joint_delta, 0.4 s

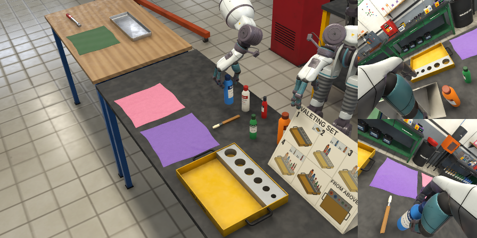R joints 109 41 -114 106 57 -81 107, 717 -193 188, -4 0 -100, 81 -58 -3, 34, tips 21 29 153, 31 85 155, 6 82 154. L joints 102 55 -91 114 57 -72 64, 698 207 291, 1 2 -100, -100 0 -1, 119, tips 22 14 152, 30 -130 154, 6 -130 154. Torso joints 555. Base. Camera 1909 892 1288, -49 -61 -63, -73 68 -9

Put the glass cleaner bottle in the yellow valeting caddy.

R482398522373523546424485t503530492i499479494m501491497 L499500500500500501500500
